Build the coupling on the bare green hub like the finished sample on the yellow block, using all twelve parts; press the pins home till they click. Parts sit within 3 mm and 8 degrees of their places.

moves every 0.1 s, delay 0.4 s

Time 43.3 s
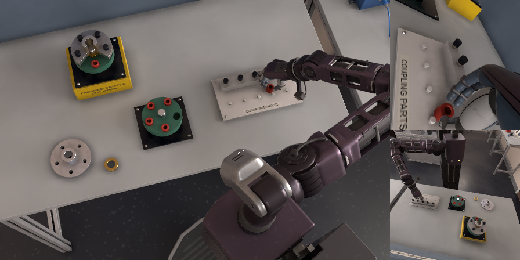C568 R557825416500600500410500543020t513524605i520556605m505557606r491534555l482533550e622746371

R499499500t501513496i499496498m500496498
R498495500t500508498i500497499m500497499
R498486500t500506499r500500498l501500498
R498476499r500500498
R495464499500502500500i499496499r500500498l500500498
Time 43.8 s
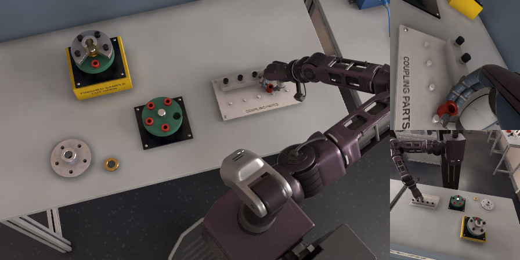C568 R558827416500600500410500543016t513526604i520554605m505554605r491534554l482533549e621747371

R489457499500503500500
R475462498500504500500t501507498m500496499r500500498l500500498
R461473497500505500500t501509497i499495499r500501498
R450486496500505500500t501508498i499496499l500501498
R446494494500505500500r500501498
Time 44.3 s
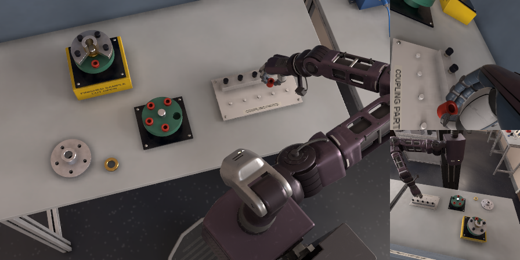C568 R556813416500600500411500545016t513526604i520554605m505555605r492533551l482533546e623743367

R446499490500505500500
R446500486500505500500t501508498i500495499m500495498r500501499l500501499
R448500483500505500500t501510497r500501499
R449500480500505500500t501511497i499494499m500494498e460523531
R450500477500505500500r500501499
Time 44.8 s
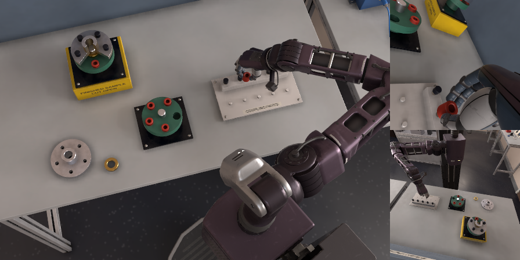C568 R535805414500600500415500552016t513526604i520554605m505554605r492534548l482534544e618749376

R451499475501505500500
R453500472500505500500i499494498e447518523
R455500469500505501500e445508520
R459504469500505500500e445500517
R465508471500504500500e451490514
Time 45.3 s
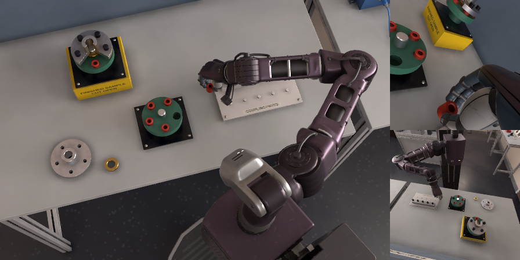C568 R509806404500600500420500559015t513526604i520554606m505554605r492536547l482535543e598762393

R478513481500503500500e467489508
R490516490e483494503
R498511496500501500500t500509497i500496498m500496498e495499501
R500504498t500507498i500497499m500497499
hold
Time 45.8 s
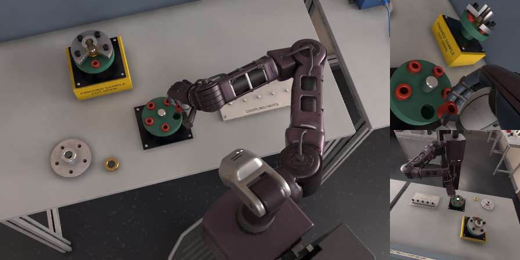C568 R488808390500600500425500566015t513526604i520554605m505554605r492536547l482535543e570765403

hold
hold
hold
hold
hold
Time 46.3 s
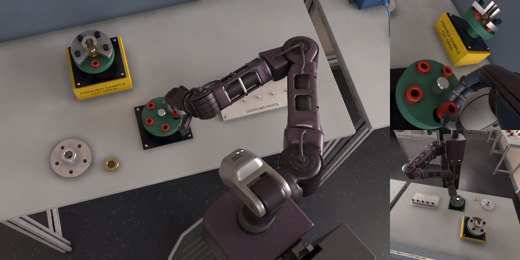C568 R487812389500600500426500567016t513526604i520554605m505554605r492536547l482535543e566763404

R501501498501500500500
R502502497502500499500e499495501
R501503497e497494501
R500503498501500500500e499494501
R500504499e499496500
R500504499e498496500
R499506499e499496501
R500508499e499499500
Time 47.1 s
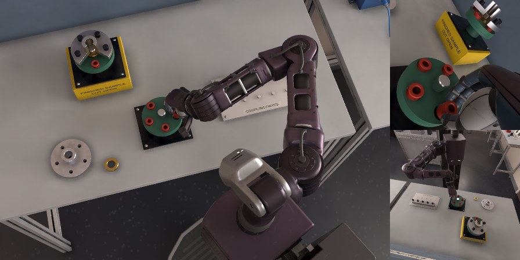C568 R488812389501600502426499567016t513526604i520554605m505554605r492536547l482535543e565762404

Re500500500
hold
hold
hold
Rt500505499
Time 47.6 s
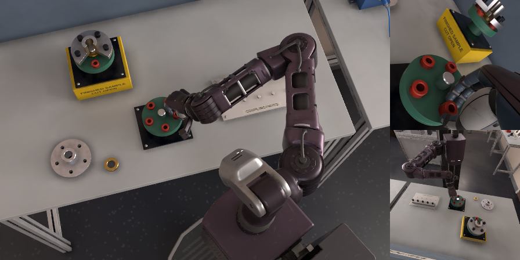C568 R488815388500600502426499567016t513526604i520554605m505554605r492536547l482535543e564760404

R499499499t500502500i500499500m500499500e499493501
Rt500499500i500501500m500501500e498492501
R500498499t500497500i500504500m500503500
R500497499t500495500i500506500m500505500e500492501
R500495499t500494500i500506500m500506500r500499503l500499503e496488500
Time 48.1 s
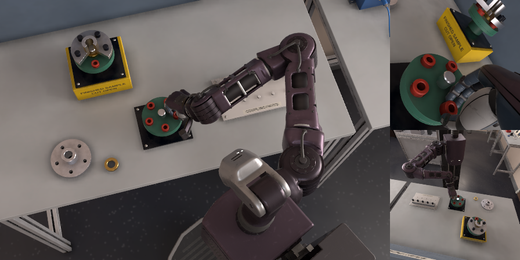C568 R488816388500600502426499567016t513526604i520554605m505554605r492536547l482535543e564761404

R498487497i500503500m500504500e495481501
R494480494500499500500r500498506l501498505
R480483486500493500500l500500503e478476500
R466491477500487500500t500494500i500505500m500504500r500500503l500500503e462482499
R457497471500484499500t500490500i500509500m500509500r500500502e454491497
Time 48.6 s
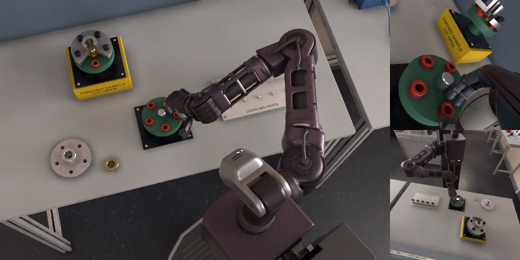C568 R488814388500600502426499567028t513520605i520561605m505560606r492535548l481534544e562754405

R455499469499483499500r500500502e456499495
R454499469499482500500l501499502e456500492
R455499469500482501500e458499490
R455500469500482501500r500500501l501500501e459499488
R455502469499482501500e461501486
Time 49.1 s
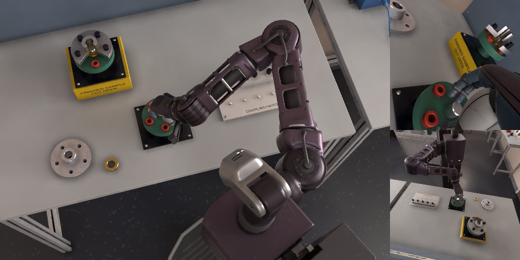C568 R474809379501600502415500553042t513512605i520567605m506567606r492534554l481534549e544747404

R457509470499482500500
R463518474499483500500
R474528482500485501500
R484535489500486501500
R493532495500489501500
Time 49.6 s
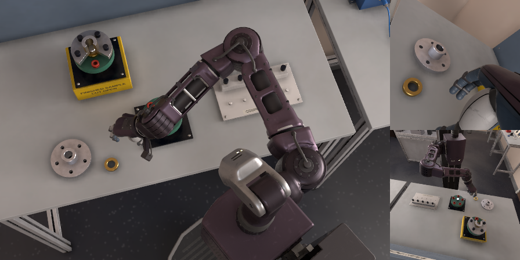C568 R453809365500600501404500526049t513509604i520570605m505570606r492534555l482533550e527747399

R498524498499493501500
R500513499e501507500
hold
hold
R500500499
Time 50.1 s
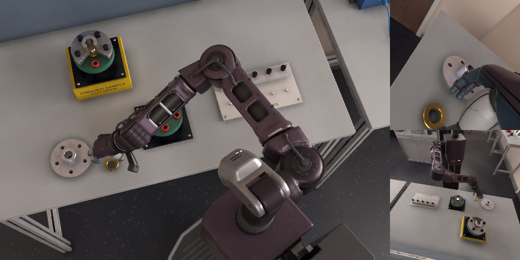C568 R440822357501600500400501500049t513509604i520570605m505570606r492534556l482533550e516756393

R500501499
R500506499
R500512498t500506500i500495500m500494500
R500515498t500510500m500489500
R500514499t500505500i500495500m500494500
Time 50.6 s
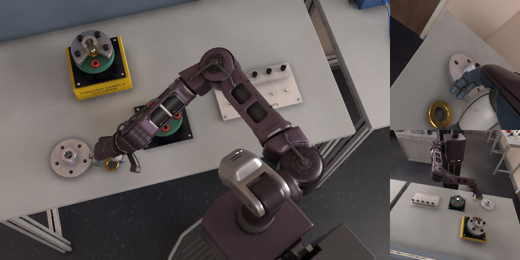C568 R440826357500600500400500498049t513509604i520570605m505570606r492534556l482533550e516758393

R500509499t500504500i500495500m500495500
Rt500499500i500495500m500499499
Rt500503500i499499500m500498500
Rt500508499i499498500m500496499r500500498l500500498
R501500499t501513498i499497499m500494499
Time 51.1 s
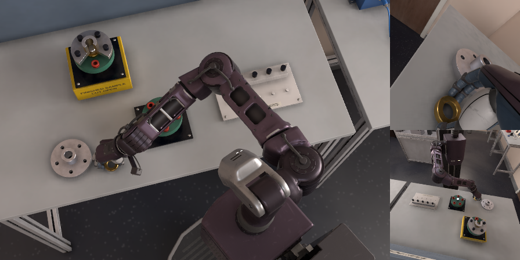C568 R440832356500600500400500498037t513514605i520564605m505563605r492534556l482533550e516763392

R501497499i500496499r500500497l500500498
R500486499t501513498i500494499m500492498l500500498
R500473500501499500500r500500498
R501458501501495500500i499494499r500500498l500500498e503463505
R505449503500489500500
R516453513500486500500r500500498l501501498
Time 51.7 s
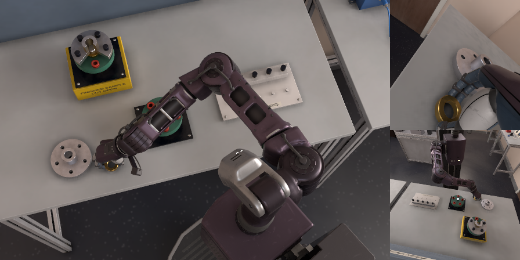C568 R440830356500600500400500498035t513515604i520563605m505563606r492534553l482533548e516761393

R528463523500485500500
R538478533500485500500r500500498l500500498
R542490537499485499500
R544498539499485499500
R544499538500485500500r500501499l500501499
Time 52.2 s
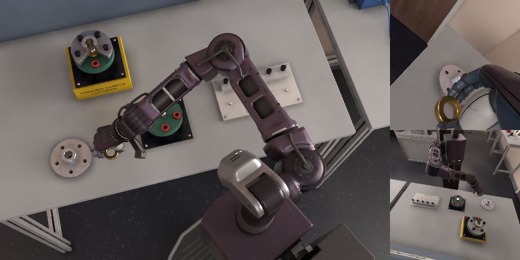C568 R446809362500600501402500480034t513515605i520562605m506562605r492534550l483534545e525743398

R543500537500485500500
R540501534500486499500e543515505
R530507525500489499500r499501499l500501499e529513502
R517511514500493499500e513508500
R507509506e506507500
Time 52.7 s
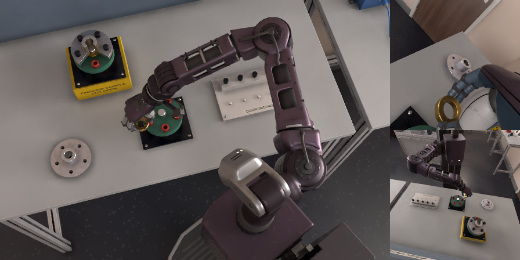C568 R466806380499600500409499458034t513515605i520562605m506562605r492534548l482534544e546743404

R502502502
hold
hold
R500500499501500500500
R500501499502500501500
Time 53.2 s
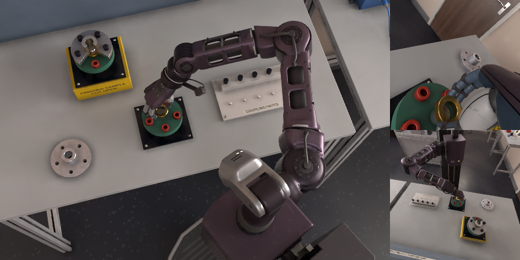C568 R477809389500600500416500446034t513515605i520562605m506562605r491535547l482535543e559749405

R500504498
R500506498
R500509498
R500510499
R500510499
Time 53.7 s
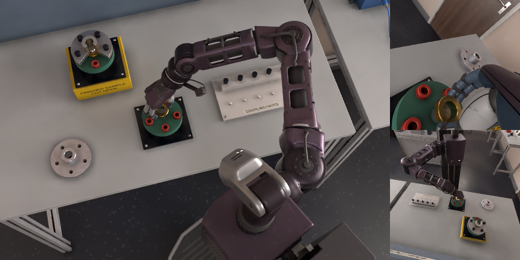C568 R477810389499600501416500446034t513515605i520562605m506562605r491535547l482535543e559749405

R500509499
hold
R500502499
hold
hold
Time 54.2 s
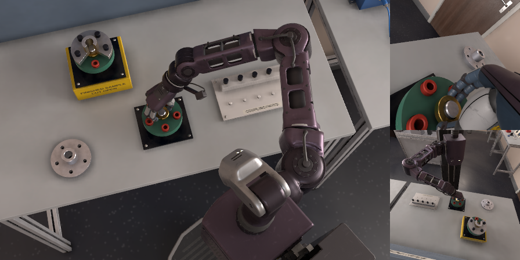C568 R477815389499600501416500446034t513515605i520562605m506562605r491535547l482535543e558752405

Rt500510499i500496500m499494499r500501500
R501498499t500503500i500499500m500498500
Rt500499500i500501500m500501500r500499500
R502498500t500497500i500503500m501503500r500499500
R502497500t500495500i500505500m500505500
R501494500
R498486498
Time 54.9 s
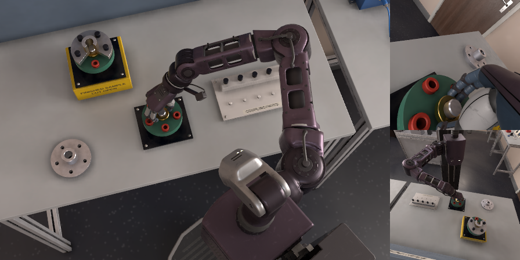C568 R477816389499600501416500446035t513515605i520563606m505563606r491536547l482535543e559752405

R491479495500501500500t500496500i500503500m500503500r500500502l500499501
R474483487500506500500t500497500r500500503l501497503e477484499
R458492480500511500500t500498500m500502500r500499503l500499504
R448498477500514500500m500501500r500499505l500499503
R445499476500515500500m500500499l500500504
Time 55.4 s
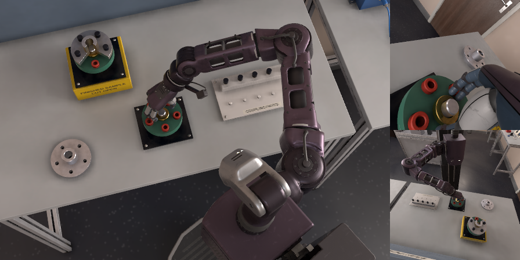C568 R477813390499600501416500446045t513510605i520568606m505568606r491535547l482535543e559751405

R446499475500515500500r500500503
R447500475500515501500r500500502l501499502e446488481
R446500475500515501500l500500501e447491477
R445499476500515501500r500500501l500500501e448496473
R446500476500515501500e450501469
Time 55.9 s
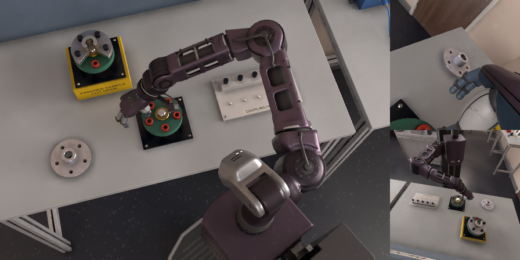C568 R457808381500600501407501462050t512508605i520570606m505571606r492534553l482533547e540744403

R447502476500515501500e451506465
R450508477500514501500e457516465
R456515480500513501500e464530468
R472520487501510501500
R487521493501507501500
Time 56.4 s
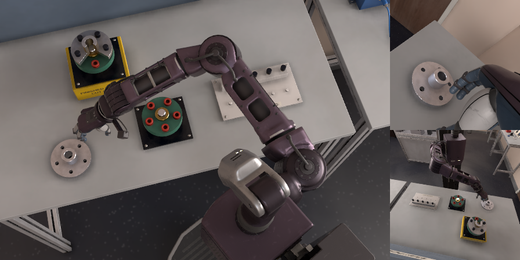C568 R427809368500600500400500490050t512507605i520570606m505570605r492534555l482533550e508742387

R496514498e497519496
R499506499500501500500e501515500
hold
hold
R501506499e502509501
